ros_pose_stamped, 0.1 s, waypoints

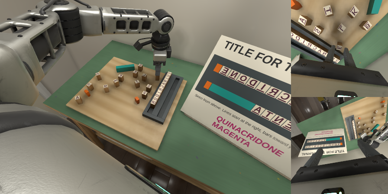R 402 28 463, 0 0 -100, 0 100 0, 110. L 528 236 71, 0 0 -100, 87 50 0, 28. Base. Head 32 53. Camera 103 39 496, 51 31 -80, 52 -85 0
right_pose: {position: {x: 0.4022, y: 0.0279, z: 0.4630}, orientation: {x: 0.000, y: 1.000, z: 0.000, w: 0.000}}
right_gripper: {position: 0.1100}
left_pose: {position: {x: 0.5282, y: 0.2358, z: 0.0713}, orientation: {x: 0.502, y: 0.865, z: 0.001, w: 0.000}}
left_gripper: {position: 0.0280}
base: {forward: 0.0000, left: 0.0000, turn_left: 0.000}
head: {pan: 0.550, tilt: 0.932}

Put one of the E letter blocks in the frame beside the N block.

right_pose: {position: {x: 0.4024, y: 0.0281, z: 0.4629}, orientation: {x: 0.000, y: 1.000, z: 0.000, w: 0.000}}
left_pose: {position: {x: 0.5285, y: 0.2358, z: 0.0598}, orientation: {x: 0.499, y: 0.867, z: -0.002, w: -0.001}}
head: {pan: 0.545, tilt: 0.916}
